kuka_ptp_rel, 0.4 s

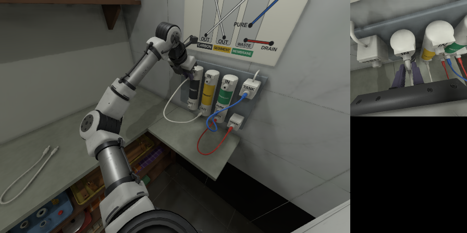R joints -21 92 54 91 -87 -90 -10, 776 -273 303, 29 -51 -81, -86 -51 1, 18. Torso joints 573. Base. Head -19 41. Camera 250 -27 553, 72 -24 -66, -32 -95 0

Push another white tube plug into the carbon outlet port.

PTP_REL {A1 -0.36, A2 0.28, A3 -0.54, A4 0.21, A5 -0.43, A6 -0.50, A7 -0.05}
GRIP(34.2)
